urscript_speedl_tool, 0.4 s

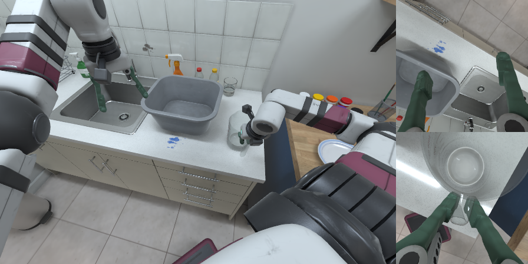R 187 489 377, 0 93 37, 100 0 1, 9. L -207 275 355, 0 100 0, -85 0 -52, 100. Camera 607, 0 76 65, 100 0 0

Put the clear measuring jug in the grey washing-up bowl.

speedl(in_tool([0.061, -0.006, -0.099, -0.06, -0.01, -0.05]), a=5) # right
rq_move(255) # right
speedl(in_tool([0.000, 0.000, 0.000, 0.00, 0.00, 0.00]), a=5) # left
rq_move(0) # left
